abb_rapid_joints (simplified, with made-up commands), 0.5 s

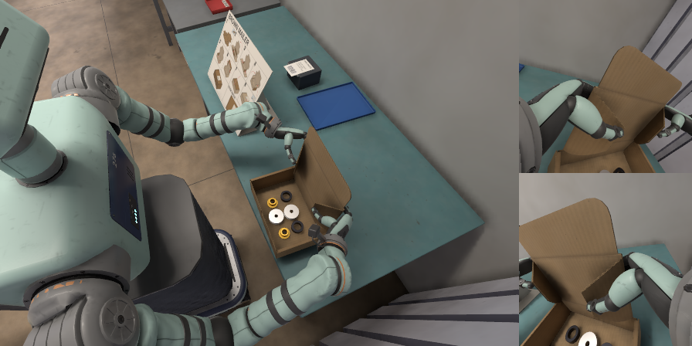R joints 21 14 1 104 77 -78 56, 513 -107 968, -1 87 -50, 100 0 -2, 42, tips 11 5 105, 18 60 106, 3 60 106. L joints 22 18 -13 102 78 -53 57, 515 45 985, 0 -96 -27, -100 0 2, 41, tips 11 -6 104, 18 -62 105, 4 -59 106. Torso joints 287. Base. Camera 277 -294 1589, 14 48 -87, 94 -33 -3
T_ROB_R: MoveAbsJ [21.2,13.6,0.6,104.3,77.3,-77.7,56.1], v10, fine, tool0;
T_ROB_R: g_MoveTo 42.2;
T_ROB_R: Set_thumb [11.4,4.9,104.5];
T_ROB_R: Set_index [17.6,59.5,105.8];
T_ROB_R: Set_middle [3.4,59.8,105.6];
T_ROB_L: MoveAbsJ [22.1,17.8,-12.5,101.6,78.0,-53.1,56.8], v10, fine, tool0;
T_ROB_L: g_MoveTo 41.5;
T_ROB_L: Set_thumb [11.2,-6.4,104.4];
T_ROB_L: Set_index [17.5,-62.0,105.3];
T_ROB_L: Set_middle [3.5,-59.1,105.8];
Set_torso [286.9];
Set_base [0.0,0.0,0.0];

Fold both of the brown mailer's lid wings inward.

T_ROB_R: MoveAbsJ [21.8,13.6,0.7,103.3,77.3,-77.4,55.6], v10, fine, tool0;
T_ROB_R: g_MoveTo 0.0;
T_ROB_R: Set_thumb [14.8,38.4,98.5];
T_ROB_R: Set_index [16.6,39.8,99.1];
T_ROB_R: Set_middle [3.4,49.0,101.8];
T_ROB_L: MoveAbsJ [21.5,16.3,-11.6,98.6,83.8,-49.5,50.7], v30, fine, tool0;
T_ROB_L: g_MoveTo 0.0;
T_ROB_L: Set_thumb [13.0,-35.0,100.0];
T_ROB_L: Set_index [16.7,-39.4,99.5];
T_ROB_L: Set_middle [3.5,-46.8,102.4];
Set_base [0.1,-0.1,0.0];
